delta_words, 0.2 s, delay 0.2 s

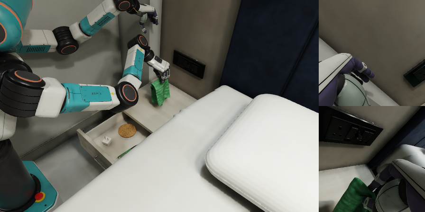R 45 741 992, 8 100 1, 98 -8 -17, 4, tips 17 38 123, 21 60 122, 4 55 124, -13 50 120, -28 53 107. L -23 523 1110, 18 97 19, -66 26 -70, 60, tips 15 -10 122, 21 -85 123, 4 -85 123, -12 -86 120, -27 -87 105. Camera 1035, 3 69 73, 100 -4 0

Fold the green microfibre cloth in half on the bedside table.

R right 9 up 2 away 7 tipnear 1 ccw 17 tipleft 2 close 4t500513494i501496499m500492497r500500500l500500500 L right 0 open 1t500501500i500500500m500500500r500500500l500500500
